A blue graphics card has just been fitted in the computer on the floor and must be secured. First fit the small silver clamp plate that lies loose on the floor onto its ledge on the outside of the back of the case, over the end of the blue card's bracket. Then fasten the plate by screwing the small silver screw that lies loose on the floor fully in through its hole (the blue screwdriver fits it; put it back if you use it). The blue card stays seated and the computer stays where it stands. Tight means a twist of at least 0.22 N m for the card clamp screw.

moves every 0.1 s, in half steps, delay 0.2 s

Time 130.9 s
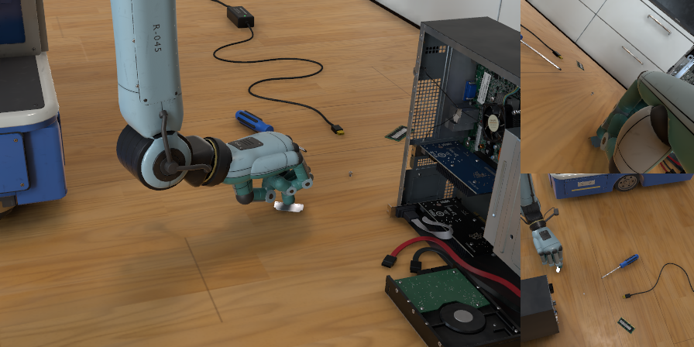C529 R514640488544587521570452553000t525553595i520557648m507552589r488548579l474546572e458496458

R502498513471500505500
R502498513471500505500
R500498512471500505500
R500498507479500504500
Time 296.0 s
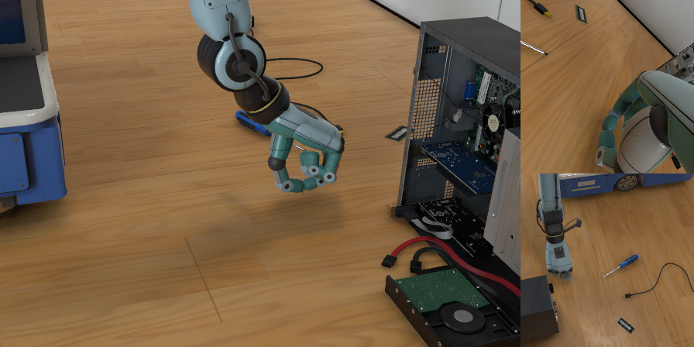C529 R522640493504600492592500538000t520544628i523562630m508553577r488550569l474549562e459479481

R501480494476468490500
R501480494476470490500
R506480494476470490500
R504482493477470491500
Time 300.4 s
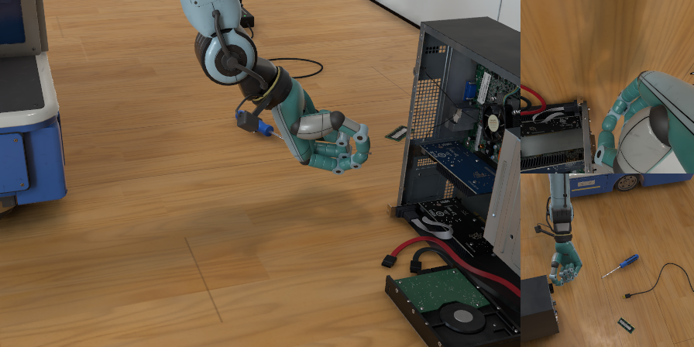C529 R545621491598512487494591541000t521544628i523562630m508553577r488551568l474549562e449484485

R513508510469476490500
R513510510469476493500e507522504
R521510511472478492500e511522505
R538506511475482494500
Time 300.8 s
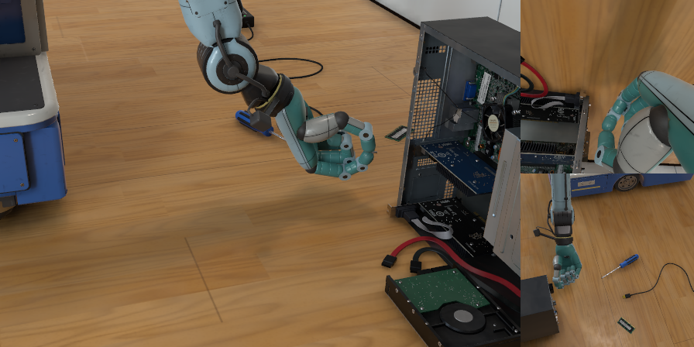C529 R547623493600506498495597525000t521544628i523562630m508553577r488551568l474549562e448489486

R547506512484488495500
R552502511
R538500507
R521500504
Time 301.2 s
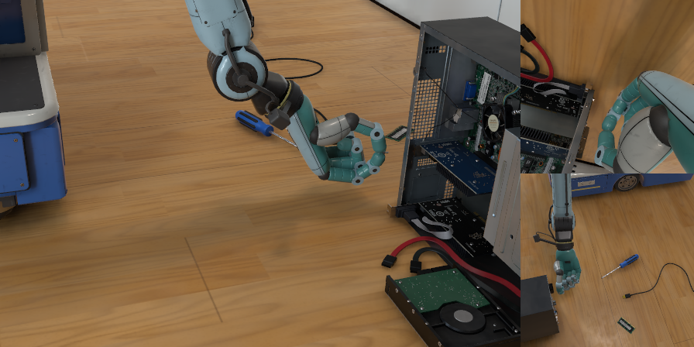C529 R553623495600503505496599514000t521544628i523562630m508553577r488551568l474549562e450493487

R509500501499498502500
hold
hold
R500498500500500500500
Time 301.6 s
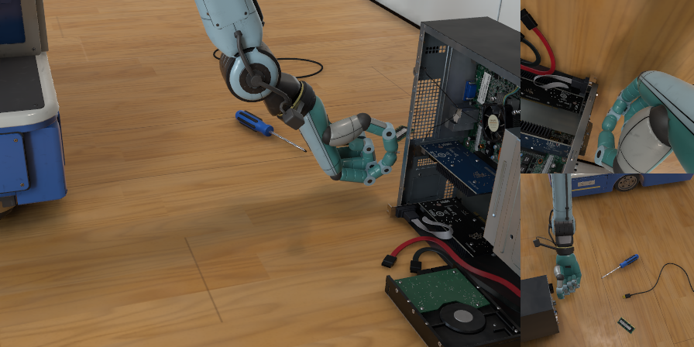C529 R556624495600503506496599513000t521544628i523562630m508553577r488551568l474549562e451494487

hold
R503498495
R506498490
R509498485
R509498485
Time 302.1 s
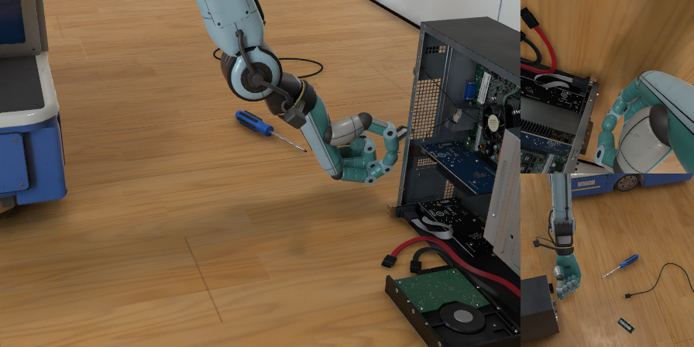C529 R556623495600503506496599513000t521544628i523562630m508553577r488551568l474549562e451494486

R509498485
R508500486
R509500489
R507500493
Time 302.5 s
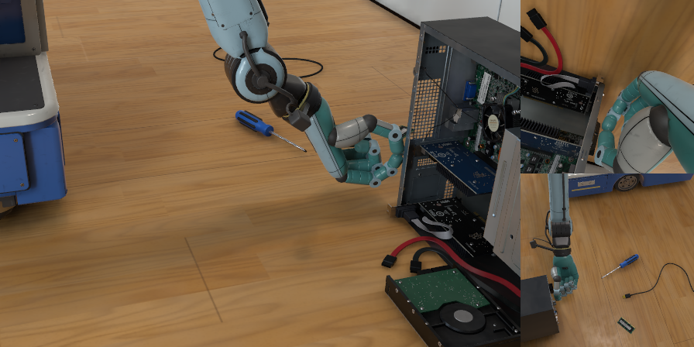C529 R558623492600503506496599513000t521544628i523562630m508553577r488551568l474549562e452494485

hold
hold
R501500498
hold
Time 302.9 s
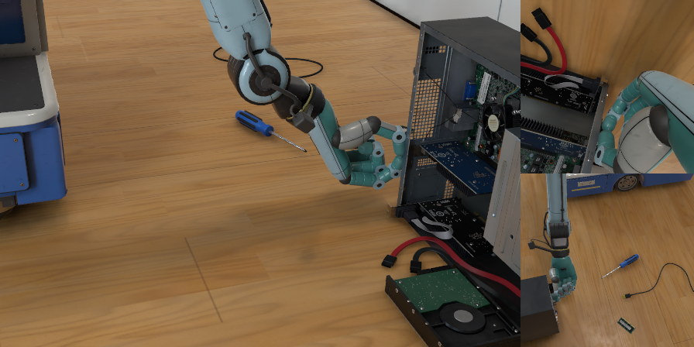C529 R559623492600503506496599513000t521544628i523562630m508553577r488551568l474549562e452494484

hold
hold
R502498501502506501500
R502498501502510501500e507494511
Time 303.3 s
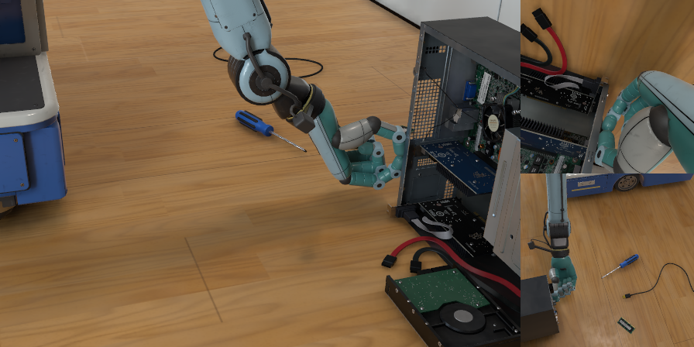C529 R559623491600503506496599513000t521544628i523562630m508553577r488551568l474549562e452494484

R502498501502510501500
hold
hold
R500500500
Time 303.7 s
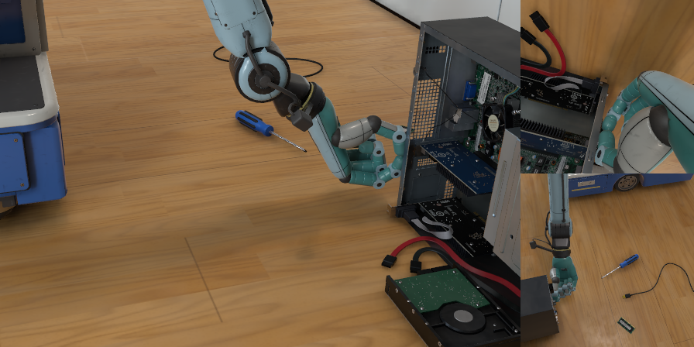C529 R559623491600504502496599514000t521544628i523562630m508553577r488551568l474549562e453494485

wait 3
R501500498
hold
hold
R503500499
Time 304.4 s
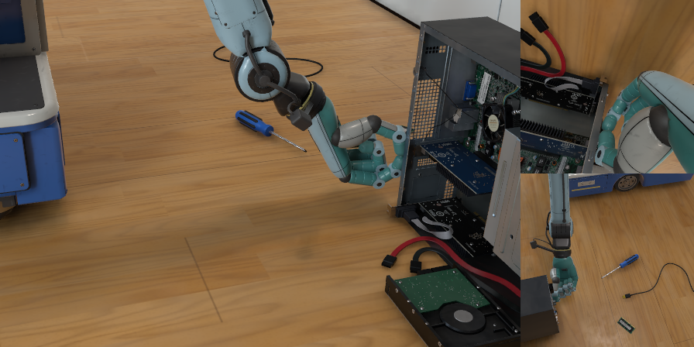C529 R559623491600504501496599514000t521544628i523562630m508553577r488551568l474549562e453494486

hold
hold
R504500500
hold
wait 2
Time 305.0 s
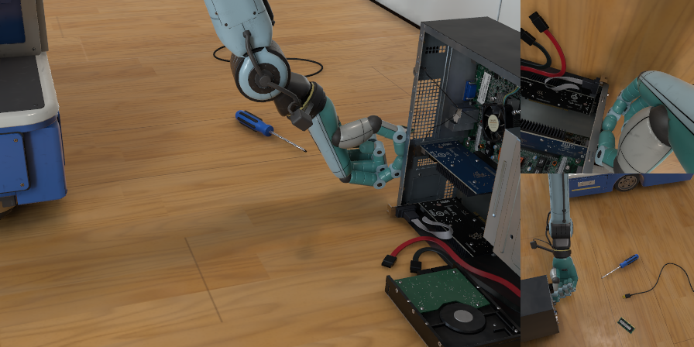C529 R559623491600504501496599514000t521544628i523562630m508553577r488551568l474549562e453494486

hold
R504498500
hold
hold
hold
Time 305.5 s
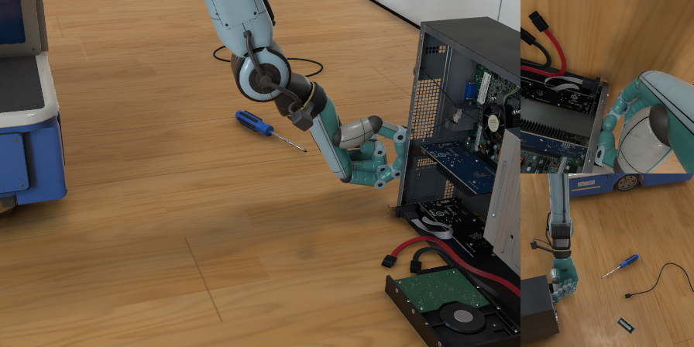C529 R559623491600504501496599514000t521544628i523562630m508553577r488551568l474549562e453494486

hold
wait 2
R504496500
hold
hold
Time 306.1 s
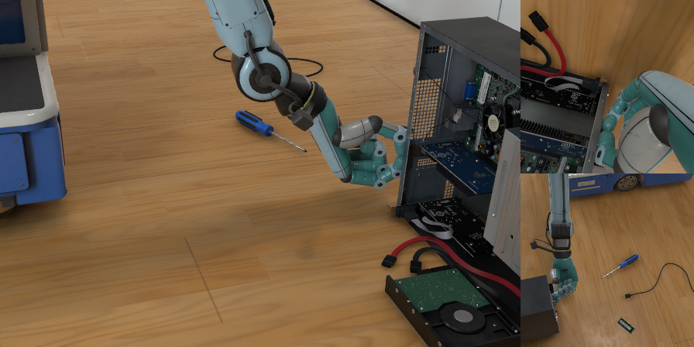C529 R559623491600504501496599514000t521544628i523562630m508553577r488551568l474549562e453494486

hold
hold
R506498499
hold
hold
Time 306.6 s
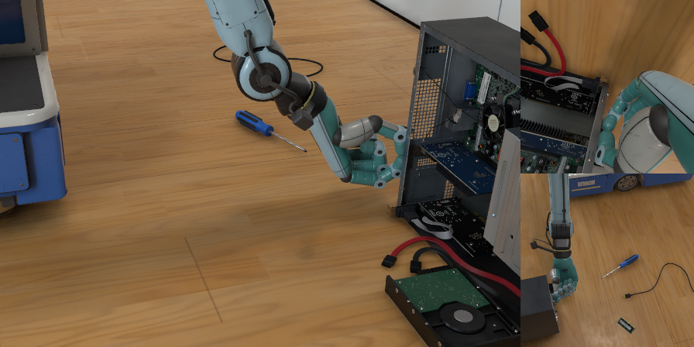C529 R559623492600504501496599514000t521544628i523562630m508553577r488551568l474549562e453494486

hold
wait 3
R504496500
R504496500500500500500
hold
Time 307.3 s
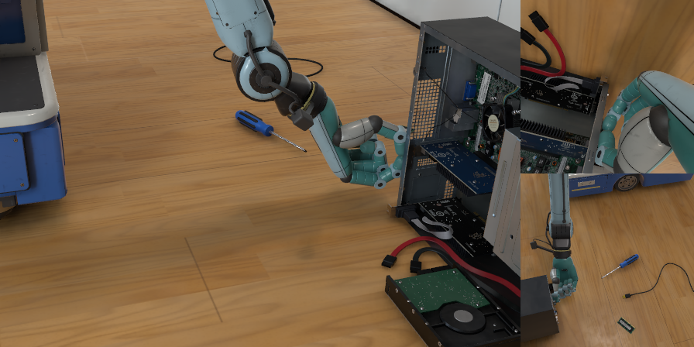C529 R559623491600504501496599514000t521544628i523562630m508553577r488551568l474549562e453494486

R504498500
hold
hold
R503498502
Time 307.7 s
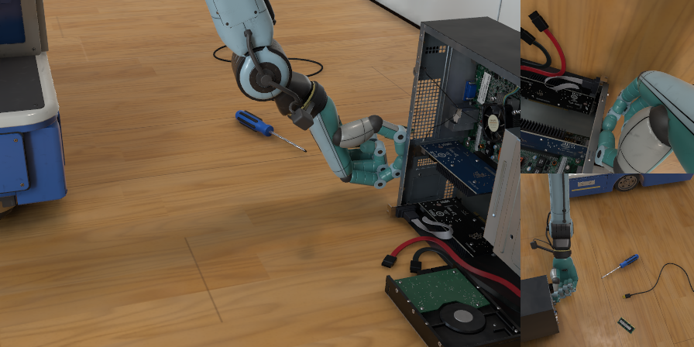C529 R559623491600504501496599514000t521545628i523562630m508553577r488551568l474549562e453494486

hold
hold
hold
hold
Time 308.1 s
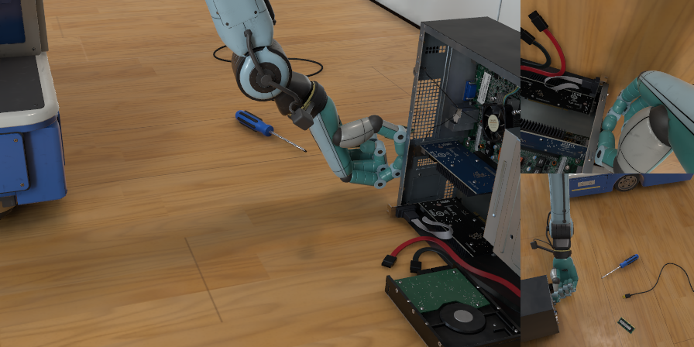C529 R559623492600504501496599514000t521544628i523562630m508553577r488551568l474549562e453494486

hold
R502498501
hold
hold
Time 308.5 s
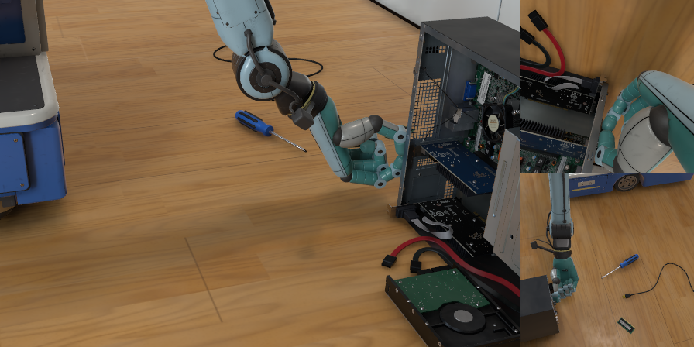C529 R559623492600504501496599514000t521544628i523562630m508553577r488551568l474549562e453494486

R503498502
hold
hold
hold
